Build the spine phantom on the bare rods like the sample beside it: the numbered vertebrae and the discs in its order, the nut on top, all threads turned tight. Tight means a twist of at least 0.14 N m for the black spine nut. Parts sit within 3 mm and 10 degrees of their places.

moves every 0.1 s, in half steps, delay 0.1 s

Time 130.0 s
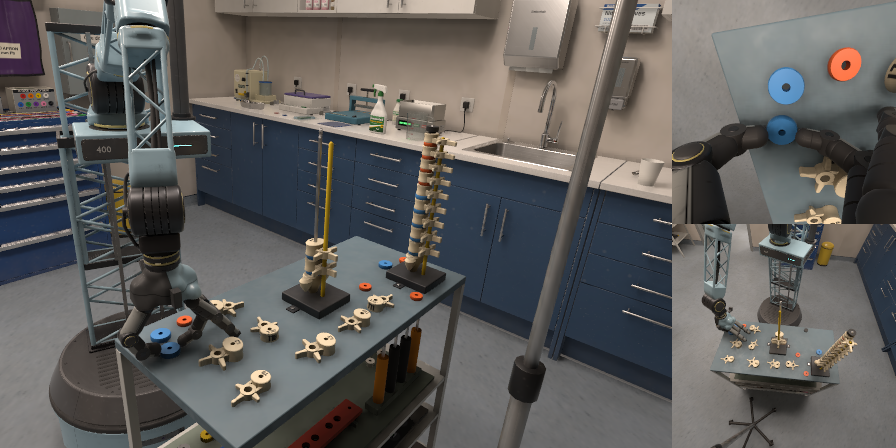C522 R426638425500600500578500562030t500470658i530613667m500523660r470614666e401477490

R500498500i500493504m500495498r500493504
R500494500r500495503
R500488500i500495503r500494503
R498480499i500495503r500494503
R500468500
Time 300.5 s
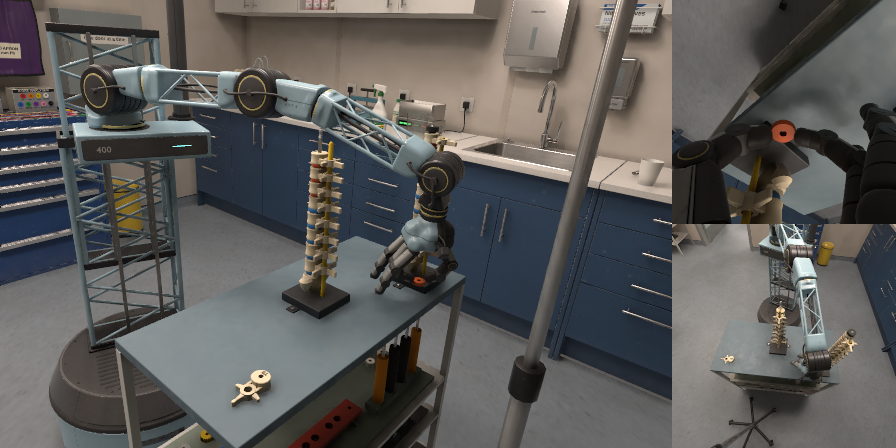C522 R555628487497599513401499489024t500475658i530600674m500522660r470600674e457531529

hold
R498498499
R498488499
R499472497
R500442494498496499500
R497414489498490499500
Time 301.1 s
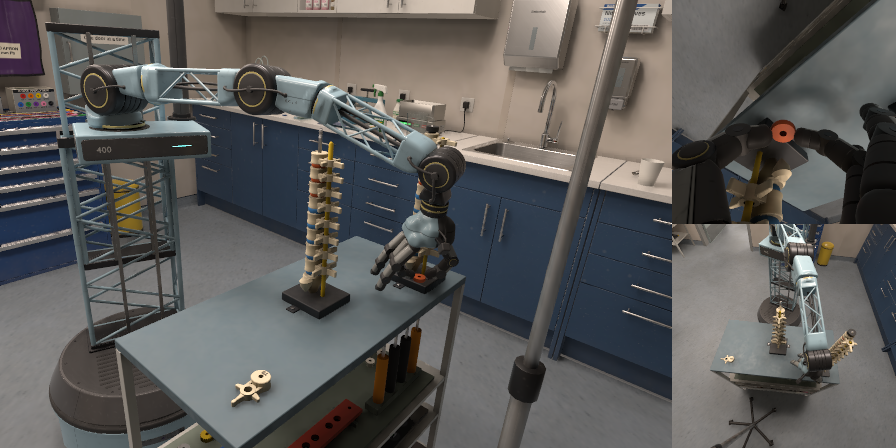C522 R555623486497599513401499488024t500475658i530600674m500522660r470600674e457527529

R494392486498476499500
R490386480498460499500
R490390478498446499500
R488398477496436499500
R488406479496430499500
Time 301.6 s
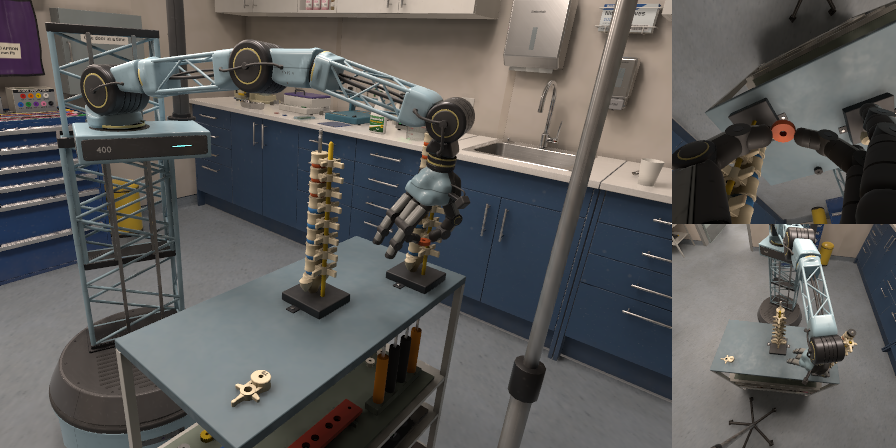C522 R553595481494599509412499452024t500475658i530600674m500522660r470600674e455515528

R486406479496428499500
R484410478496428499500
R484410478499430497500
R481410479499430497500
R480410477499428497500
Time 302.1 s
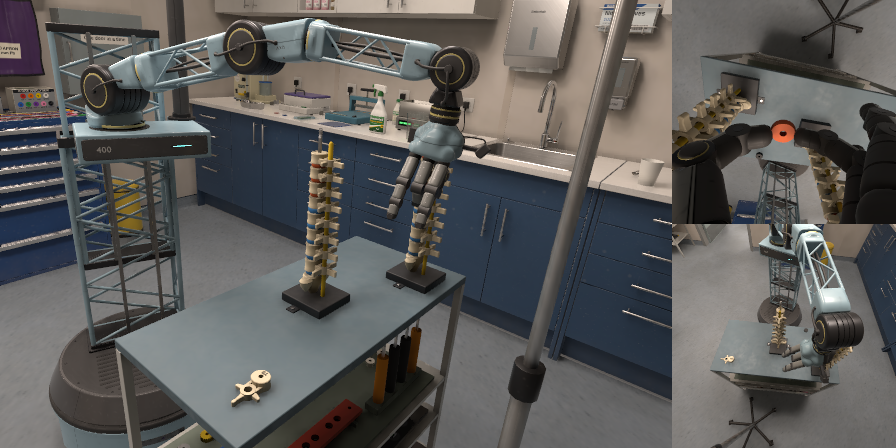C522 R549572476493600502458499409024t500475658i530600674m500522660r470600674e451504528

R478410478499428497500
R476410477501430498500
R473412479501430498500
R471414478501428498500
R466414481500428500500
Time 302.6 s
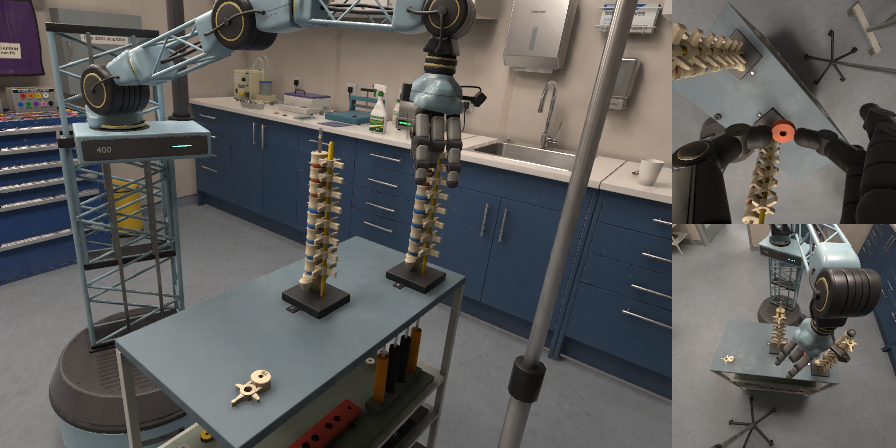C522 R543549470495600498521499402024t500475658i530600674m500522660r470600674e445490526

R464416482500430500500
R463418486500428500500
R456418486499428502500
R451422490499428502500
R446428493499428502500
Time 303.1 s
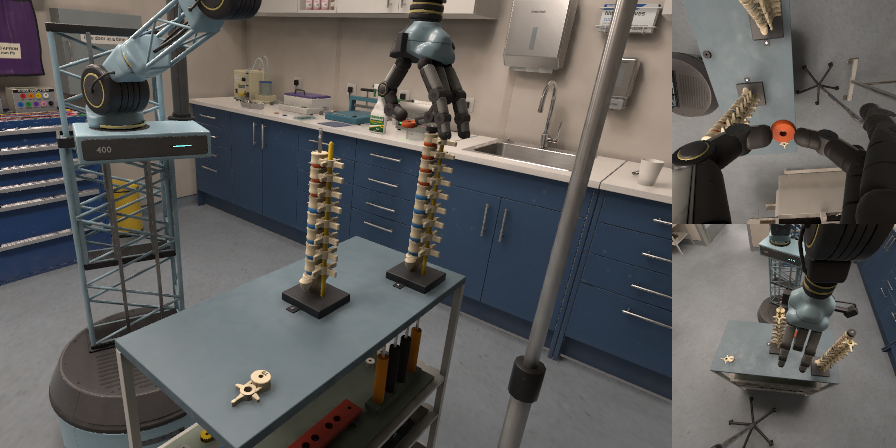C522 R532529466497600495575499434024t500475658i530600674m500522660r470600674e435474526

R439436501499428504500
R433444506497426501500
R428460515497426501500
R424472520497426501500
R422488527496426501500
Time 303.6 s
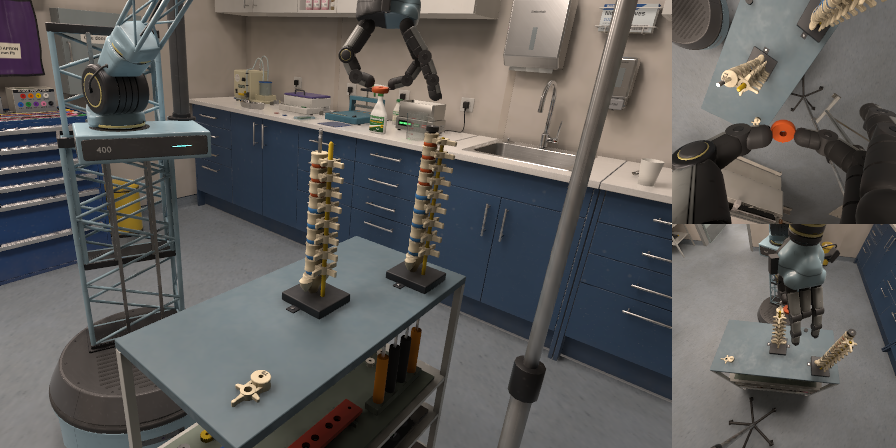C522 R515516469499600492600500494024t500475658i530600674m500522660r470600674e414450530

R424504532496426501500
R428518535497426501500
R434528535498426499500
R441540533498426499500
R445548533498430499500
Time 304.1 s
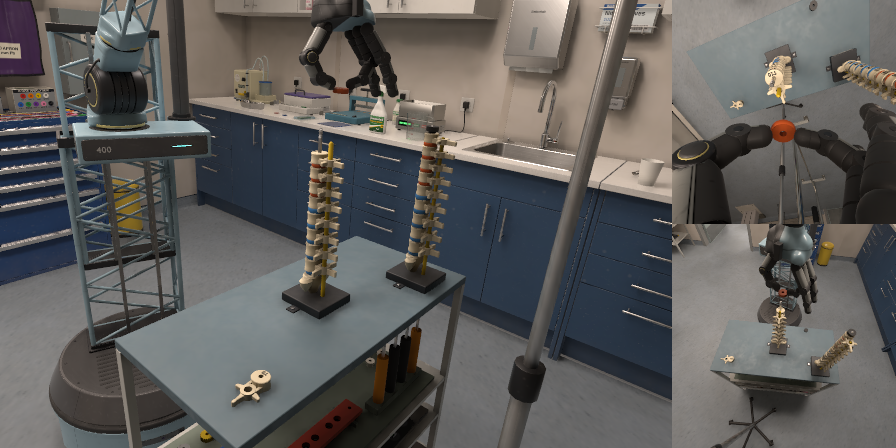C522 R497522477506599490582501557024t500475658i530600674m500522660r470600674e392434536

R457558524498440499500
R474566510501456498500
R487558502500472500500
R496540499500486500500
R500520500
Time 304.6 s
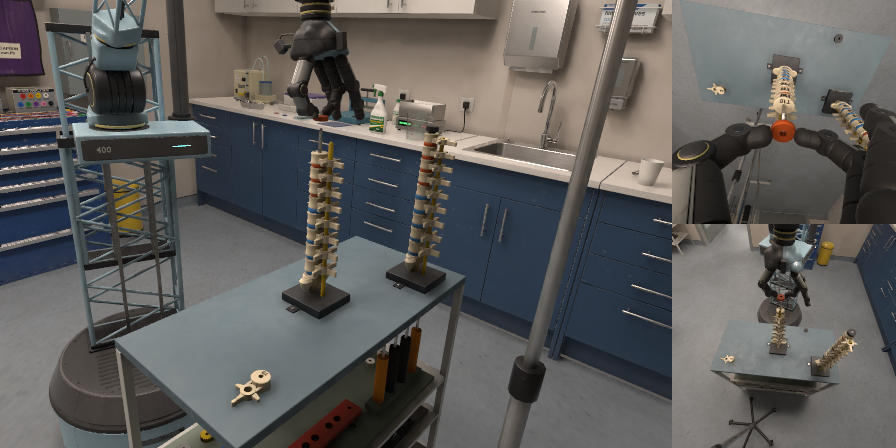C522 R491536480509599492556502583024t500475658i530600674m500522660r470600674e386432535

hold
R498502499
hold
hold
R500502500501500498500
R500506500501500496500
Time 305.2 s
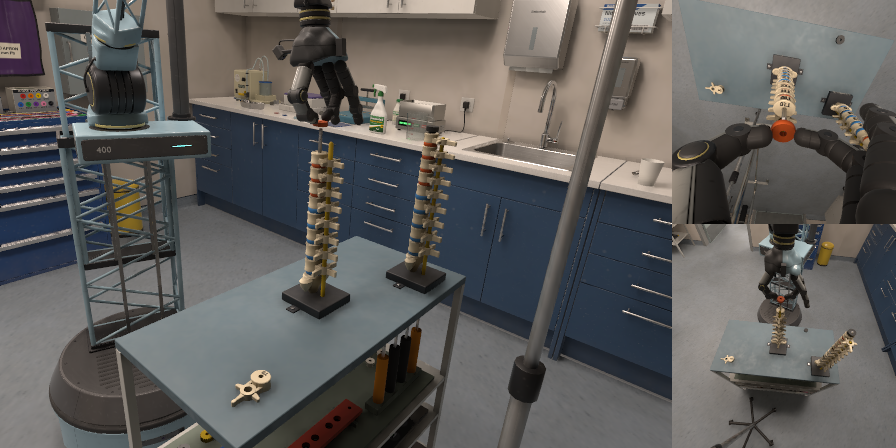C522 R491537480510599492556501583024t500475658i530600674m500522660r470600674e386432534

R500510500
R500510500
R500510500
R500510500
R500510500
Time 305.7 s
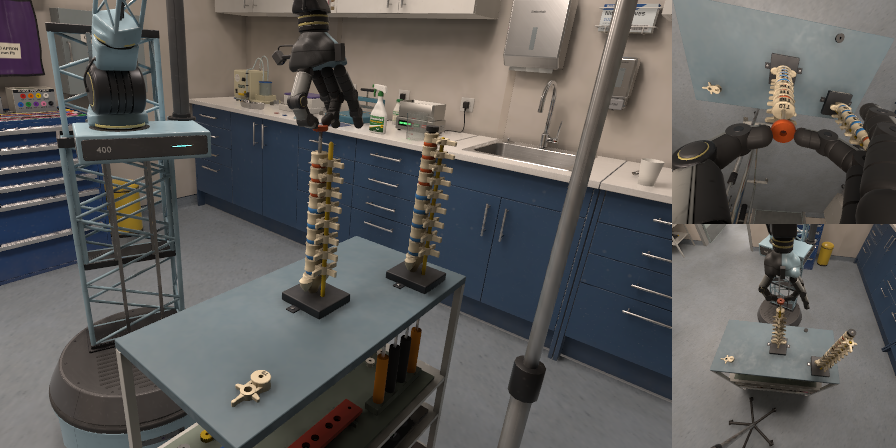C522 R491540480511599492556500583024t500475658i530600674m500522660r470600674e386432533

R500510500
hold
R498502499
hold
hold
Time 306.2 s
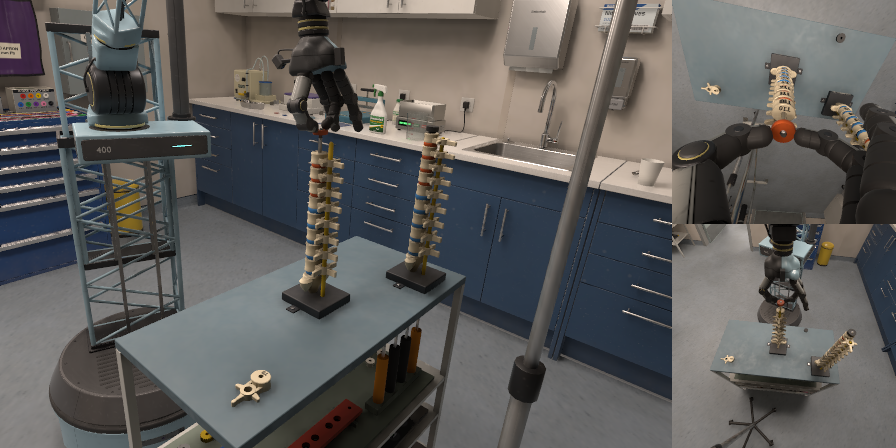C522 R491542480511599492556500583024t500475658i530600674m500522660r470600674e387433533

R499512502
R499524502
R500534500
R500536500
R500530500
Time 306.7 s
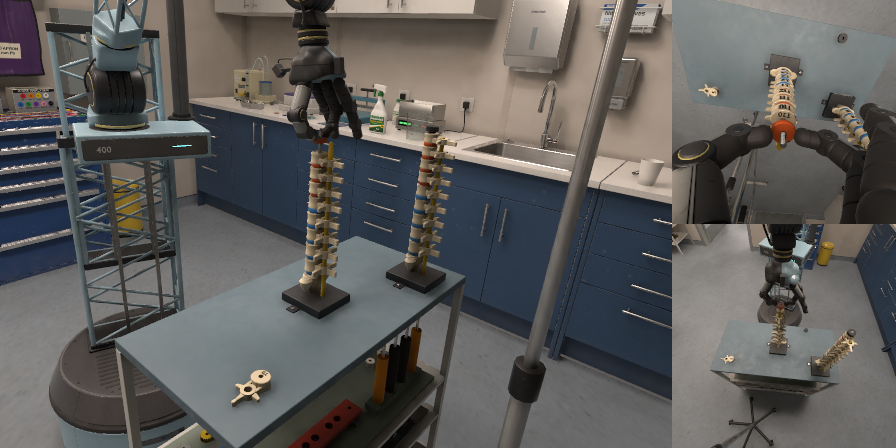C522 R491548480511599492556500583024t500475658i530600674m500522660r470600674e388434532

R498522499
hold
hold
hold
hold
R500500500t500502499m500496498
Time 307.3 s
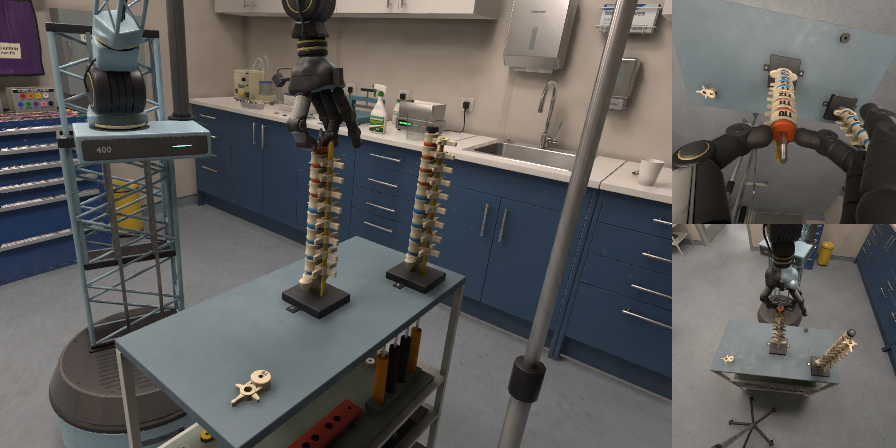C522 R491550480511599492556500583024t500475658i530600674m500522660r470600674e389434531

R500502500t500501500m500498500
Rt500499500m500501500
R500502500
Rt500498500m500502500
R497498501t500496500i500510494m500504500r500510494
R492490504t500493500i500516490m500507500r500516490
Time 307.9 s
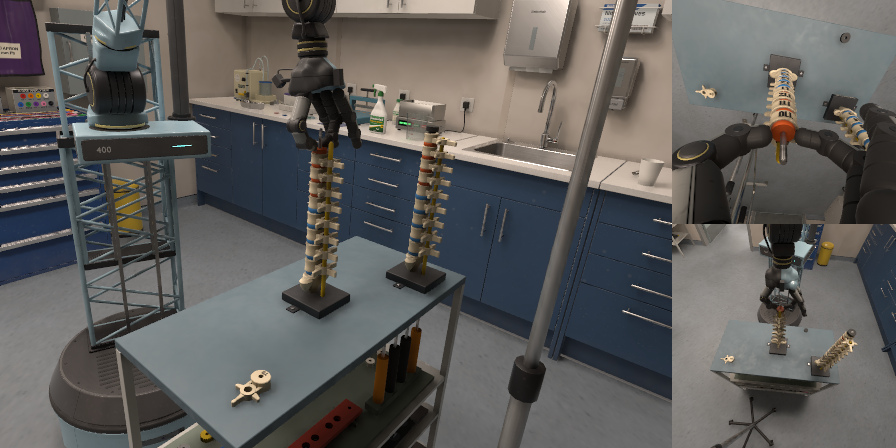C522 R491551480511599492556500583026t500474658i530600674m500523660r470601674e389434531

R487480508500502500500t500492500i500516490m500509500r500516489
R478462510501508498500i500514490r500514490
R468448507501514498500i500510492r500510492
R461436483499530497500i500507494
R459438457498544499500t500499500r500502498
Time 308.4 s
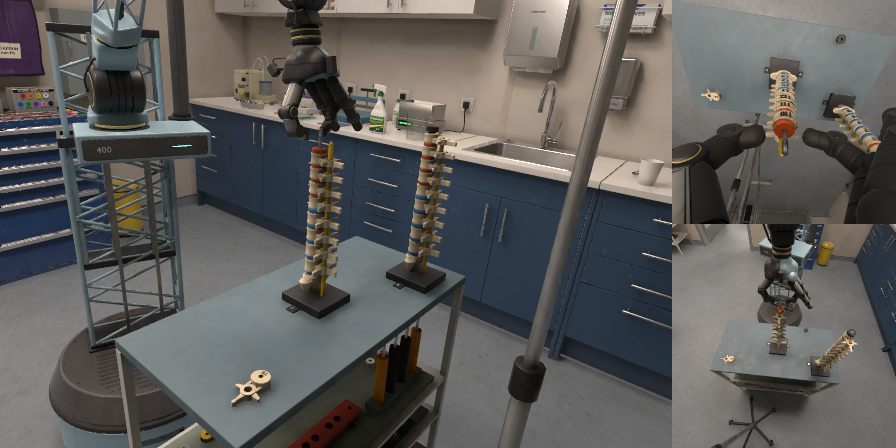C522 R486542482512599491562499578043t500466658i530622660m500532660r470623659e382429537

R465458426500552500500r500504496
R470486404501554498500i500501499
R478516392499552497500
R482534393498550499500
R486552401498548499500
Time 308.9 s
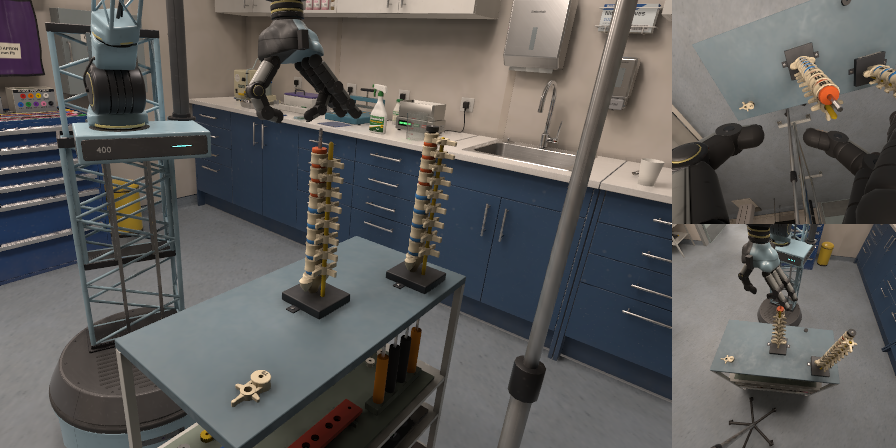C522 R478537461509599486590498543044t500465658i530624657m500533660r470621660e385432532

R489564404498548499500
R492574409500546500500
R494578414500546500500
R495586418503544499500
R494588422503544497500
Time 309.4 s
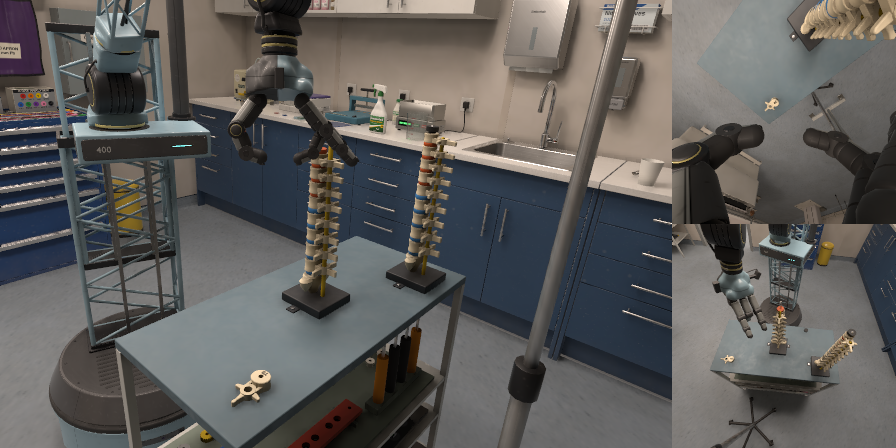C522 R475554437502599485600498501044t500465658i530624657m500533660r470621660e396445518

R492594426505544497500
R494596433507544498500
R495602437508544496500
R496604442506544496500
R494606448506540496500
